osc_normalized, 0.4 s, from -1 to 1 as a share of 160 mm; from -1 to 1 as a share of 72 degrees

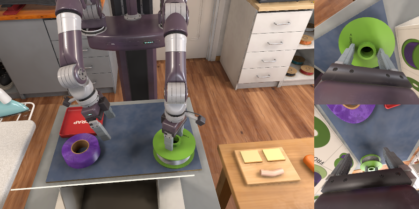R 581 -99 155, 3 31 -95, -100 9 0, 94. L 604 133 78, 0 1 -100, 81 -58 0, 68. Base. Camera 1146 38 755, -74 5 -67, 8 100 -2

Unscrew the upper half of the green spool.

[0.000, 0.000, 0.000, 0.000, 0.000, 0.000, -1.00, 0.001, 0.002, 0.000, -0.004, 0.000, -0.003, 0.41, 0.000, 0.000, 0.000]
